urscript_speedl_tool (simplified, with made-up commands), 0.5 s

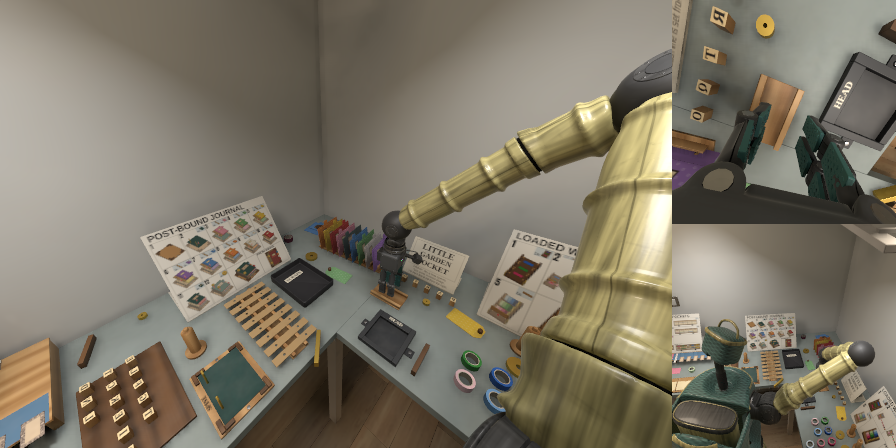R 183 559 558, 3 100 -2, -58 0 -82, 46. Base. Head -29 30. Camera 633, 0 50 87, 100 0 0

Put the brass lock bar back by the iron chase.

speedl(in_tool([-0.140, 0.202, -0.135, -0.41, 0.73, -1.10]), a=5)
rq_move(205)
set_base([0.000, 0.000, 0.000])
set_head([0.00, 0.00])
